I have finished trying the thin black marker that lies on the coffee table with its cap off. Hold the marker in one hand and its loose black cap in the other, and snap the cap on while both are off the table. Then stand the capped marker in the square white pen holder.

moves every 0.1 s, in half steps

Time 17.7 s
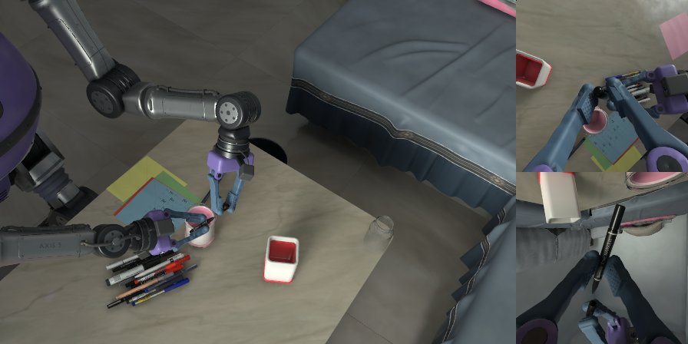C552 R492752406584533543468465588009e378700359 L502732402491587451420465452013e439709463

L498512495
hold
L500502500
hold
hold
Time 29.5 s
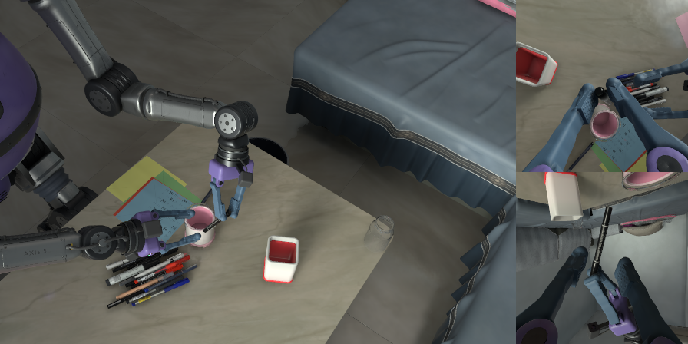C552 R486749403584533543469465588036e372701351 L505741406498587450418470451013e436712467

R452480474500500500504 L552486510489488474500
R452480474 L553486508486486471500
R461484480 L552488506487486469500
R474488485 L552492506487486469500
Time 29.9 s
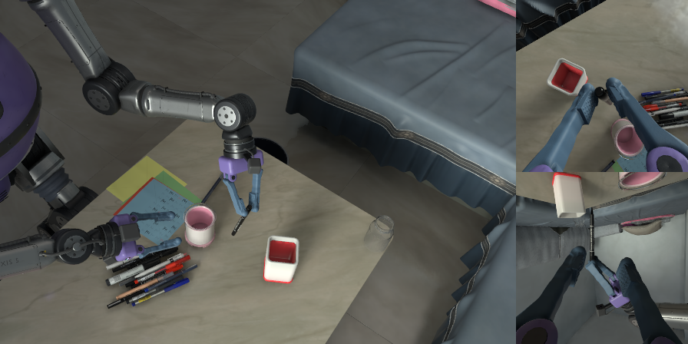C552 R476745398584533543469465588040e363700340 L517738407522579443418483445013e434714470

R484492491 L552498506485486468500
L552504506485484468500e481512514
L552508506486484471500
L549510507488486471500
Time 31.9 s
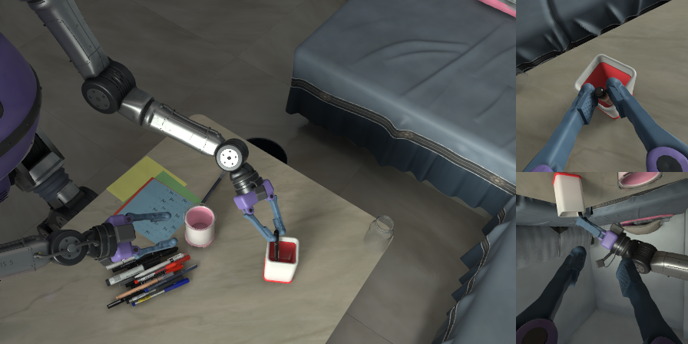C552 R475744397584533543469465588040e362700338 L535767410553560440425500434013e433715472

L500506500
hold
hold
L500500500500500500511
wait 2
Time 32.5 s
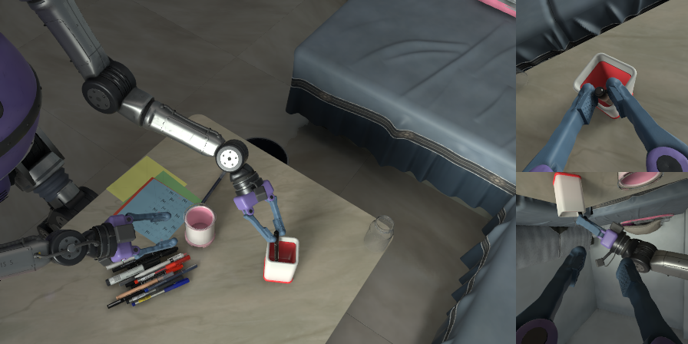C552 R475744397584533543469465588040e361700338 L535767410553560440425500434019e433715472

hold
hold
hold
L500496500500500500504
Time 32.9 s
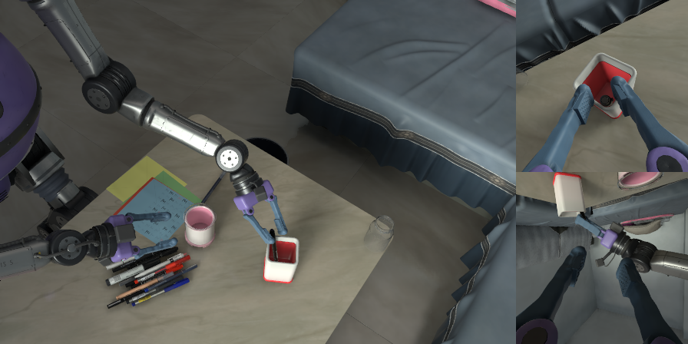C552 R475744397584533543469465588040e362700338 L535767410553560440425500434027e433715472

L497490503
L493480506500500500505e489508511
L492470510e486510514
L487458516500500500508e477514514
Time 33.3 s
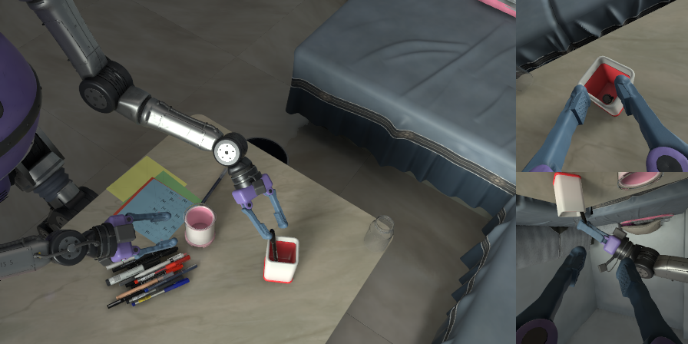C552 R475744397584533543469465588040e362700338 L533762411553560440425500434037e431716473

L478448522e469516518
L471442529499500502504e465518523
L469438535e464518526
L471446534500500500500
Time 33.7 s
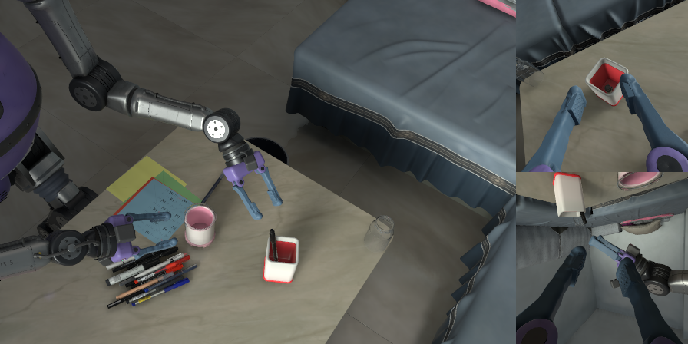C552 R475744397584533543469465588040e362700338 L527749418553560440425500434045e424720478

L480462524
L488478513
L496492505
hold
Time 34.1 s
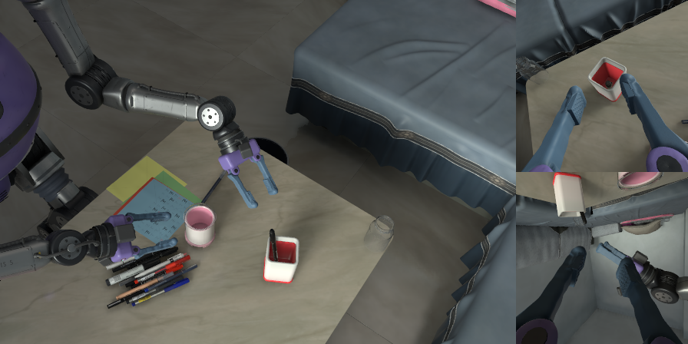C552 R475744397584533543469465588040e362700338 L525745421553560440425500434045e421721480

hold
L500500500
hold
hold
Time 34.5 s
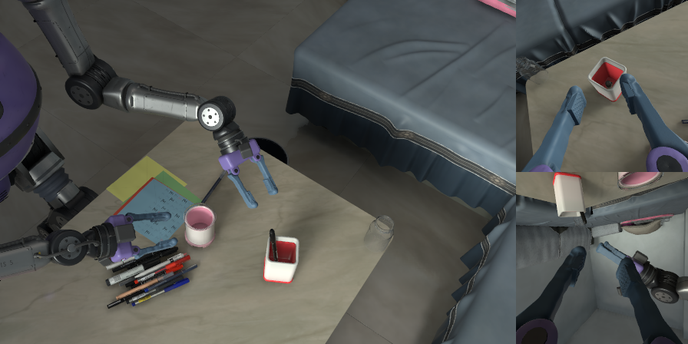C552 R475744397584533543469465588040e362700338 L525745421553560440425500434045e421721480

hold
hold
hold
hold
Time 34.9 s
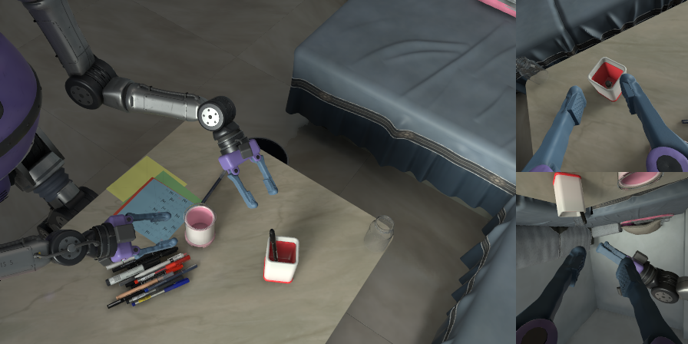C552 R475744397584533543469465588040e362700338 L525745421553560440425500434045e421721480

done
